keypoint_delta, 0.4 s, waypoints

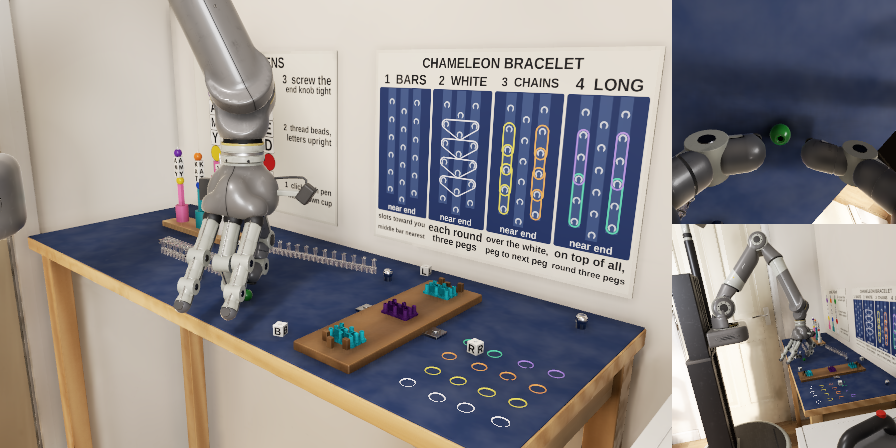R -130 313 819, -2 100 -5, -26 -5 -96, 23, tips 0 -25 158, 30 121 161, 0 22 160, -30 125 157. Base. Camera 336, 0 26 97, 100 0 0

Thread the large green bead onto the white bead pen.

R501512500497499490502500510t500505500i500503497m500495500r500499500 B500500500
